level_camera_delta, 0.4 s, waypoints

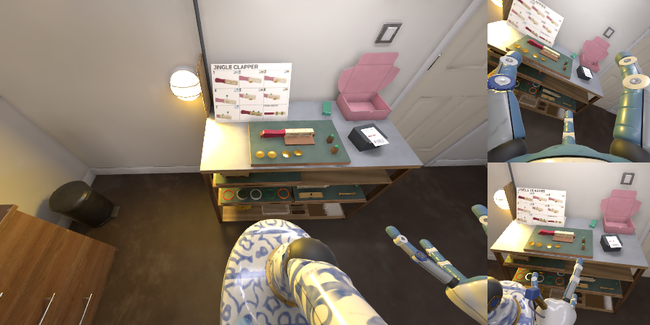R 388 388 106, -4 19 98, 100 2 4, 142, tips 0 -82 147, 71 41 147, -71 41 147. Base. Camera 724, 0 81 59, 100 0 0

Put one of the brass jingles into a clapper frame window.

R483509523485491505482t500513500i489494500m511494500 B500500500
